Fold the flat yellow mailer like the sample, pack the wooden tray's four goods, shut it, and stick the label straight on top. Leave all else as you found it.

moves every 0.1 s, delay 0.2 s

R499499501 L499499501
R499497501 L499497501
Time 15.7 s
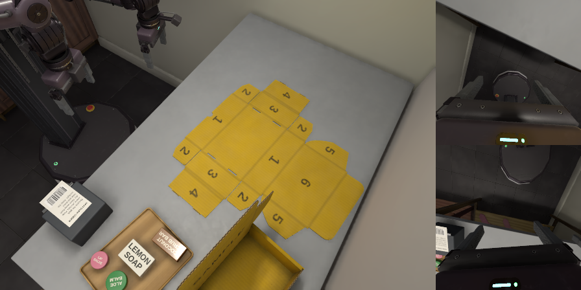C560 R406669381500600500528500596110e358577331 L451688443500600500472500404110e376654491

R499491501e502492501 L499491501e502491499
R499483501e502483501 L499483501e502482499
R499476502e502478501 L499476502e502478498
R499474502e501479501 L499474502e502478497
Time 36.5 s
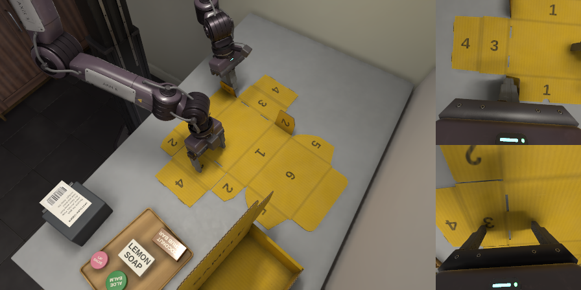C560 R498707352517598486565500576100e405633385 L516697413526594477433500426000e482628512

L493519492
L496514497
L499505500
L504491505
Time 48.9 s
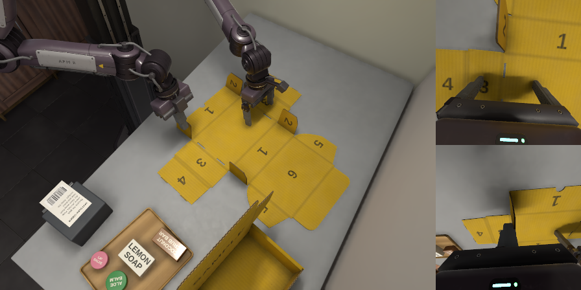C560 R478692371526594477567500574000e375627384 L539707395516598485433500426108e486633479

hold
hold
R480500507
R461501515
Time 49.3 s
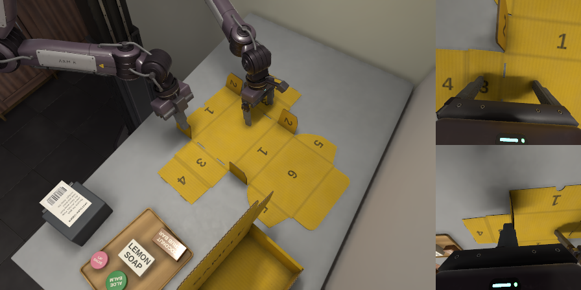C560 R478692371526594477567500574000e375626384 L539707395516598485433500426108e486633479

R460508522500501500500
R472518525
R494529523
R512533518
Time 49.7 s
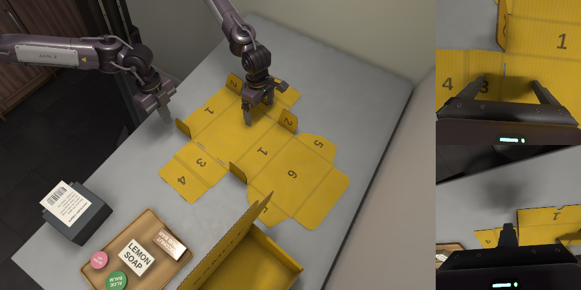C560 R465693377526594477567500574000e365620380 L539707395516598485433500426108e486633479

R516521508 L497515503502502500500
R512505498 L497517503503503499500
R508489493 L497517503503503499500
R508477492
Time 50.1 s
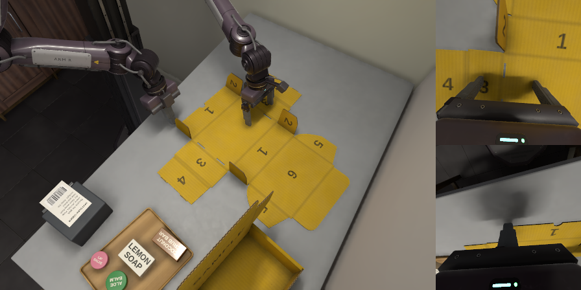C560 R467705384526594476568500574000e371623380 L539707395516598485432500426108e486633479

R513473488
R520473482
R527478477
R533483472
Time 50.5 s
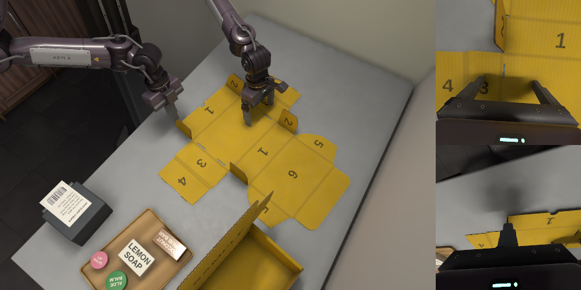C560 R471695380525594477568500574000e371624380 L539707394517597485432500427108e487633479

R535490470499500498500
R535497470498500497500
R530505474498500498500
R522509479 L496517507503502499500
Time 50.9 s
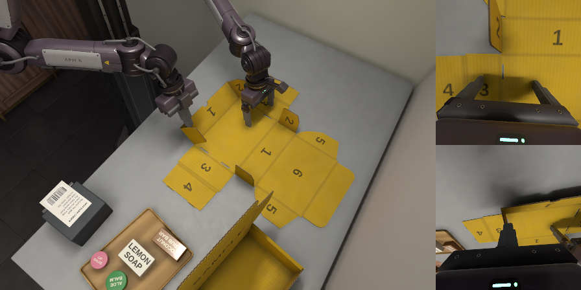C560 R484688369527593476568500574000e379628384 L539707394517597484432500426108e487633478

R514510486 L496516507499502495500
R508511492 L496514508495501490500
R503509496 L495514508494500488500
L495514508494500489500
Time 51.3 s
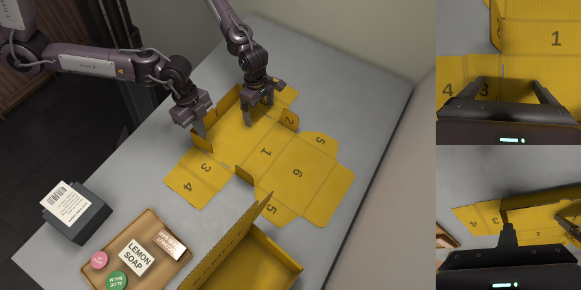C560 R493689362528592474568500574000e388631386 L539707394522595480432500426108e486633481

L495514508498501494500
hold
hold
R498496500
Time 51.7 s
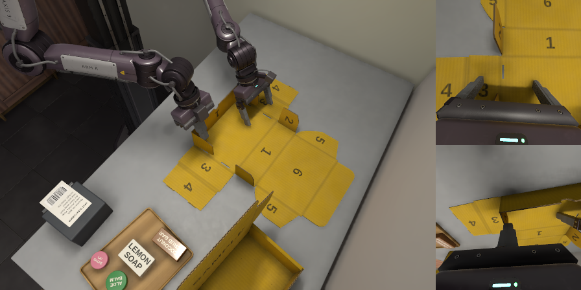C560 R493690361529592474568500574000e389631386 L538706394534589470433500426108e486633490

R500486498
R513484482501499501500
R526488466
R534493460501499502500
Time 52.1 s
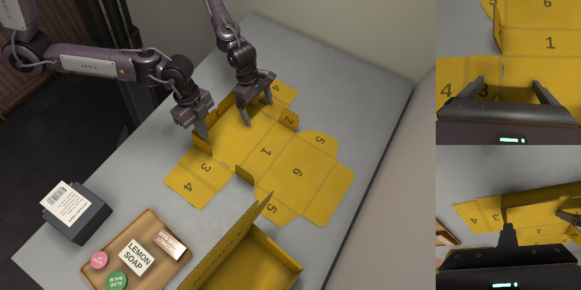C560 R494686360528593475567500574000e389631386 L538706394534589469433500426108e486633491

R537494460501498502500
R539496463501498501500
R541499466501498501500
R542502468501498501500
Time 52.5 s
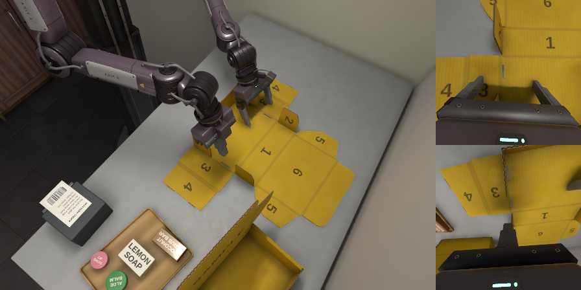C560 R509683342526594477566500575000e407633386 L538706394534589469433500426108e486633491

R542504469501498501500
R537514476501498501500
R532525482501499501500
R521533490500499501500
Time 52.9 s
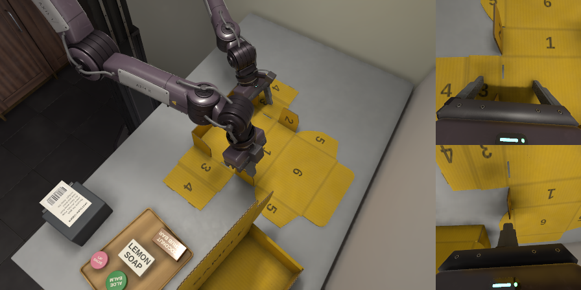C560 R528685328525595480563500577000e430627378 L538706394534589469433500426108e485633491

R510536497500499501500
R501537501 L496515507
R496526502500500500500 L496516507504500499500
R492512505 L496517507504499500500
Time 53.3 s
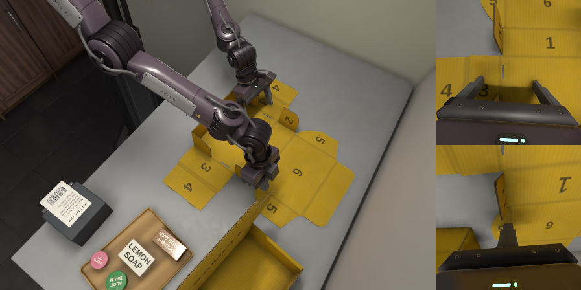C560 R536700325523596482562500579000e446616373 L538706394534589469433500426108e485633491

R489495508
R486481509
R485473511
R482473514
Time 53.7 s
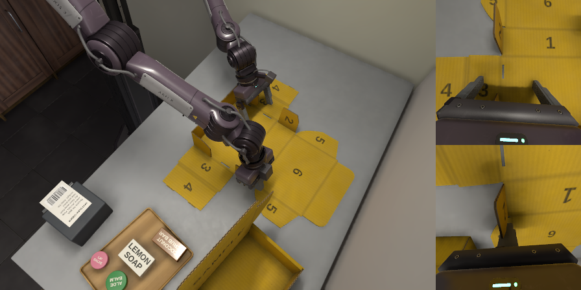C560 R533703327523596482562500579000e445617374 L538706394534589470433500426108e485633491

R479476518501500501500
R475481520502500503500 L497517507503498499500
R478489518
R487497510502500502500
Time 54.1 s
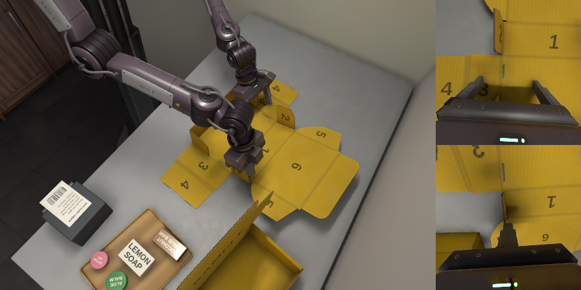C560 R525690334523596482562500579000e432626379 L538706394533589470432500427108e485633491

hold
R499503501501500502500
L499517506503498499500
hold
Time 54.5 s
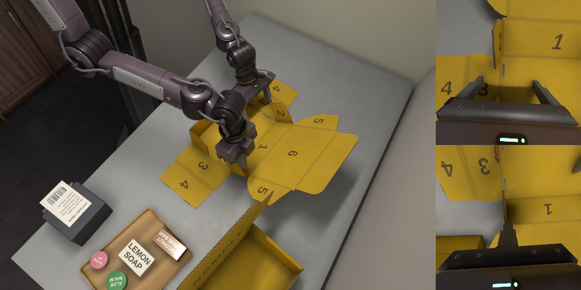C560 R520688337522596484562499579000e426629382 L538707394533589470432500426108e485633491

R501503498499501498500
R506505491495502493500
R498505496495503494500
R477501517500502501500
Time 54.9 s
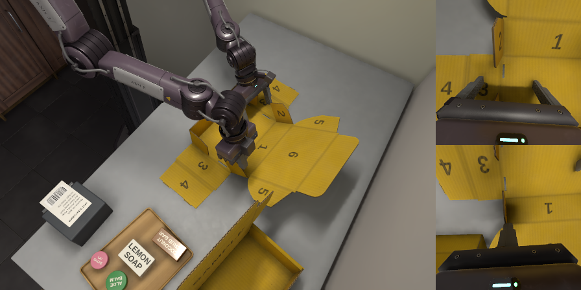C560 R521688337523596483562500578000e426629382 L538707394533589470432500426108e485633491

R463502531503501505500 L501513508502497498460
R466510529501500502500e464507510 L506504510499496497460
R476515520498500498500 L509499512497495497460
R485516513498500498500 L505499507
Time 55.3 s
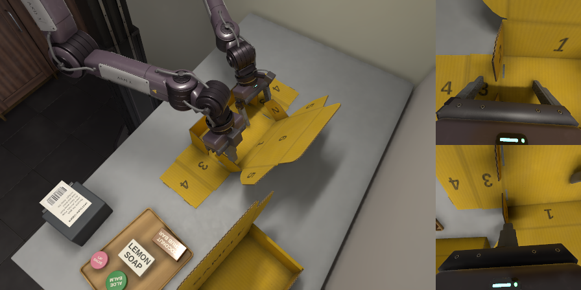C560 R512687343525594479564500577000e416632385 L538706395534589470433500426109e485633491

R491514508499500498500 L501502502498499498500
R496509502499500499500 L498509502498500498460
L497513503499500499460
L496512504499500499460
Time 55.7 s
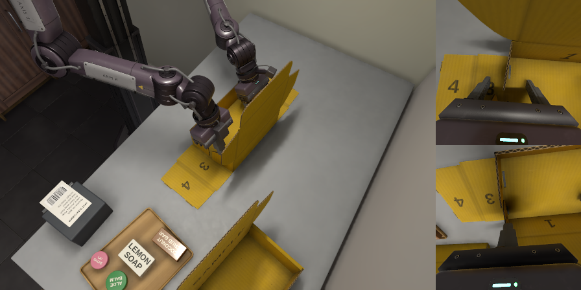C560 R506691348529593476564500577000e404633386 L540706397538587468436500423071e485633493

L497511503500500500460
L497511504500500500460
L498511504500500500463
hold
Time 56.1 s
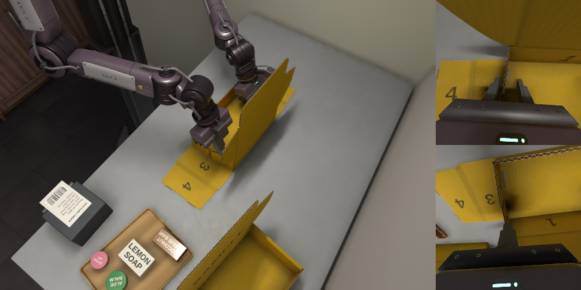C560 R506691348529592476564500577000e404633386 L540706397538587468436500423030e485633493

hold
hold
hold
hold
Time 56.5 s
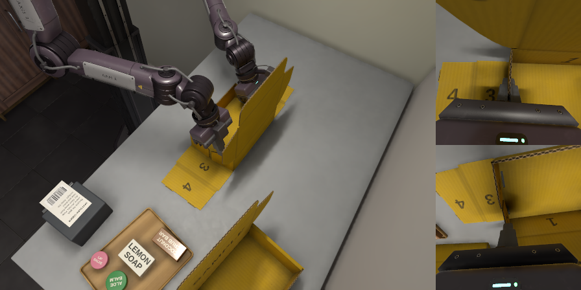C560 R506691348529592476564500577000e404633386 L541706397539587469437500422003e485633493

R500497499
R498490498501500500540
R489486488502499500500
R477489478503498500500
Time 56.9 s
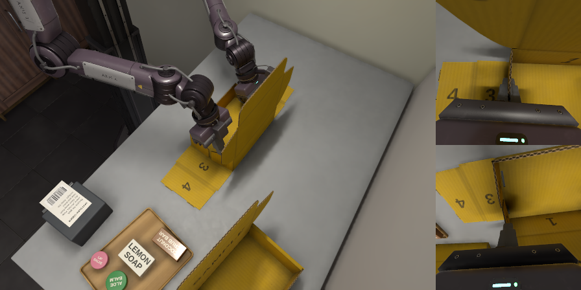C560 R506690348529593476564500577000e404633386 L540706397539587469437500422003e485633494

R471497473503498500500
R469506473503498500500
R471513473504498500500
R472518474504498500500
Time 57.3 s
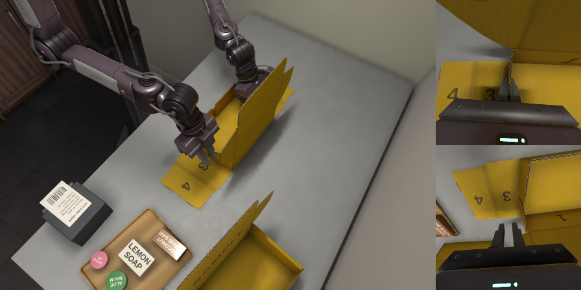C560 R498686340529593480562497578016e402634393 L540706397539587468437500423003e485633494

R474520475503498500500
R476523477503498501500
R483530485
R490533492
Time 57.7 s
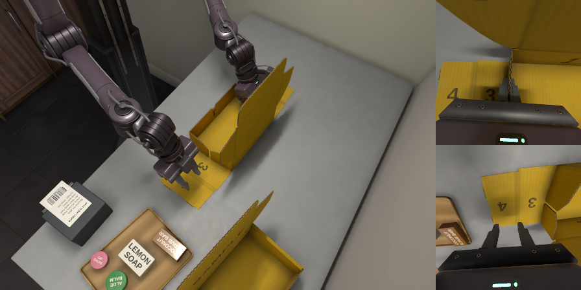C560 R485693328530594486559493580040e405634398 L540706397539587468437500423003e485633494

R495525498
R500513501
R505505507
R507500510
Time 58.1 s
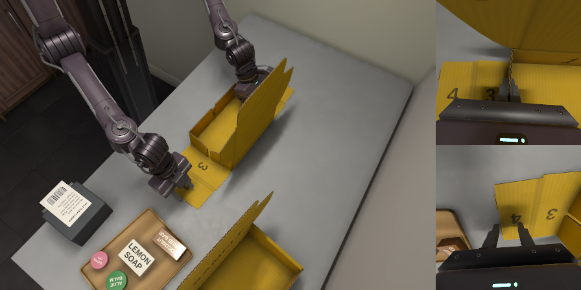C560 R480707324530595488559492581040e405634394 L540706397539587468437500423003e485633494

R506496508
R506489508501499499500
R508480510
R511474514
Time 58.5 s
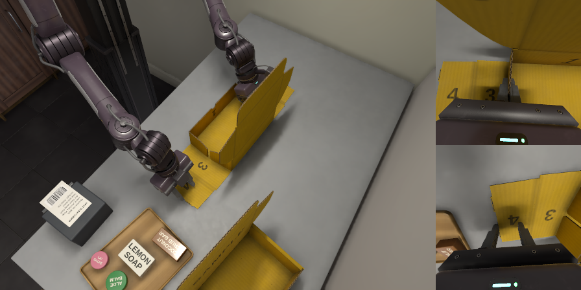C560 R481706325529595487559493580041e404634394 L540706397539587468437500423003e485633494

R515472520
R519474526
R522481530
R521492529
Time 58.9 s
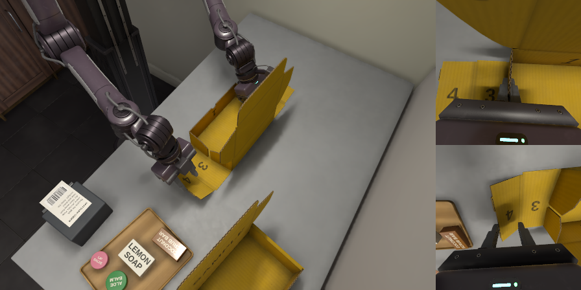C560 R483695328529595487559493580042e404634398 L540706397539586469437500422003e485633494

R510514515499500501500
R499533499497500503460
R495544496498499503500
R499542496499499502500
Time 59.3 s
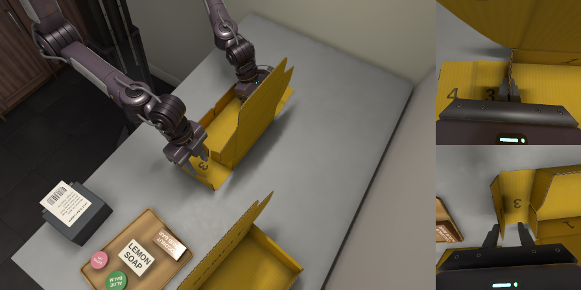C560 R490689337529594485559495580040e402634398 L540706397539586468437500422003e485633493

R501516497
hold
hold
hold
